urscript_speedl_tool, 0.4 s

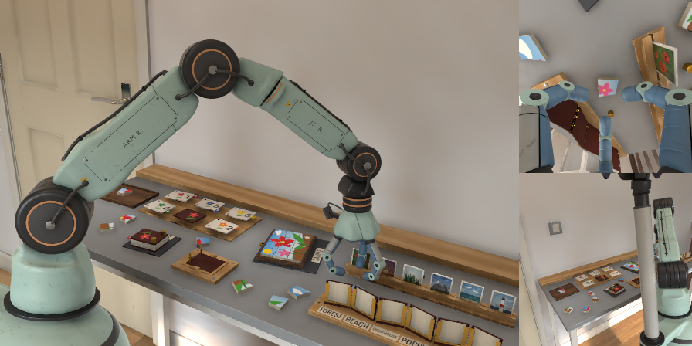R 225 579 923, 7 99 -9, 100 -6 8, 47, tips 0 -31 133, 27 15 133, -27 15 133. Base. Camera 1427, 1 36 93, 100 -3 0

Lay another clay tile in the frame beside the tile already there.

speedl(in_tool([-0.020, 0.027, 0.026, 0.02, -0.01, 0.14]), a=5)
rq_move(172)
set_thumb([0.000, 0.000, 0.000])
set_index([0.000, 0.000, 0.000])
set_middle([0.000, 0.000, 0.000])
set_base([0.000, 0.000, 0.000])
